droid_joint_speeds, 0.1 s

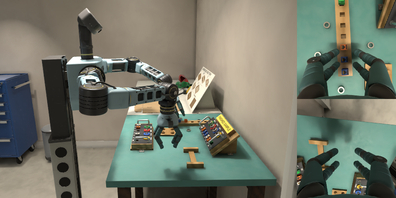R joints 104 94 -109 122 87 -86 -145, 364 -390 111, 0 0 -100, -99 11 0, 38, tips 18 -27 131, 19 27 131, -19 26 131, -19 -26 131. L joints 89 30 -103 93 -113 61 -34, 566 67 75, 40 -11 -91, -27 -96 0, 33, tips 19 25 131, 19 -24 131, -19 -24 131, -19 24 131. Torso joints 722. Base. Camera 115 -1324 561, 18 95 -26, 98 -19 -3

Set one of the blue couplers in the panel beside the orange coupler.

[0.00, 0.00, 0.00, 0.00, 0.00, 0.00, 0.00, 0.66, 0.000, 0.000, 0.000, 0.000, 0.000, 0.000, 0.000, 0.000, 0.000, 0.000, 0.000, 0.000, -0.02, -0.04, 0.00, -0.09, 0.01, -0.01, -0.01, 0.71, 0.000, 0.000, 0.000, 0.000, 0.000, 0.000, 0.000, 0.000, 0.000, 0.000, 0.000, 0.000, 0.000, 0.000, 0.000, 0.00]
